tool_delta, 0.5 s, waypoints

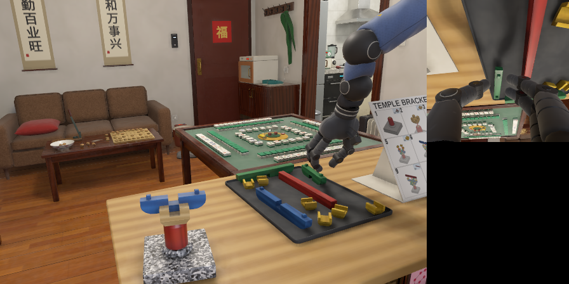R 332 345 931, -12 92 37, -98 -4 -21, 31, tips 0 -27 176, 15 26 178, -15 26 178. Base. Camera 430, -1 27 96, 100 4 0

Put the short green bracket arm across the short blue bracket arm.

R507500539500500499501t500501500i500498500m500498500 B500500500
